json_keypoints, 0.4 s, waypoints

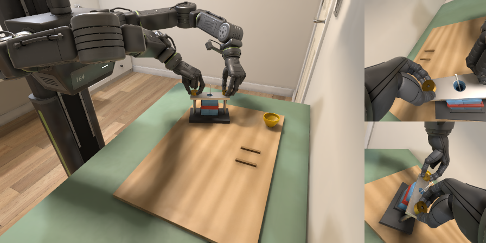R 449 136 902, 12 2 -99, 98 18 12, 17, tips 10 24 104, 20 54 105, 5 53 105, -8 36 47, -18 35 43. L 555 179 902, -17 -17 -97, -72 70 1, 20, tips 13 -23 104, 20 -56 105, 6 -55 105, -8 -36 47, -19 -36 43. Base. Camera 736 -518 1261, -38 73 -57, 90 44 -4
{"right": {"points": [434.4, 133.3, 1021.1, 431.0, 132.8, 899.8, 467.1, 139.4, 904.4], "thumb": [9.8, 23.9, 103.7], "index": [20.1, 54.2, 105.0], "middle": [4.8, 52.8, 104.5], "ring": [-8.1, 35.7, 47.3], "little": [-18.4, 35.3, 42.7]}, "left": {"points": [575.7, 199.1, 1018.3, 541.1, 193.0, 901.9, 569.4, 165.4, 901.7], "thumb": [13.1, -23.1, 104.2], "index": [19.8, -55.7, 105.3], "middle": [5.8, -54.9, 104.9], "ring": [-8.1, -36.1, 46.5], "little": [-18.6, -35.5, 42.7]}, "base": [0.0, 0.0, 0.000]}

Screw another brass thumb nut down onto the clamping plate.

{"right": {"points": [435.1, 137.0, 1022.4, 439.7, 137.2, 902.1, 459.5, 137.6, 904.5], "thumb": [23.5, 62.4, 82.7], "index": [17.1, 32.4, 95.9], "middle": [4.1, 42.5, 100.5], "ring": [-8.1, 35.9, 47.3], "little": [-18.0, 35.0, 42.6]}, "left": {"points": [574.7, 199.5, 1017.6, 545.4, 188.0, 901.2, 562.8, 171.0, 901.0], "thumb": [17.0, -48.1, 95.2], "index": [17.9, -40.8, 100.1], "middle": [5.5, -44.9, 101.0], "ring": [-8.2, -35.5, 46.9], "little": [-18.3, -35.6, 42.8]}, "base": [-0.1, -0.1, 0.000]}
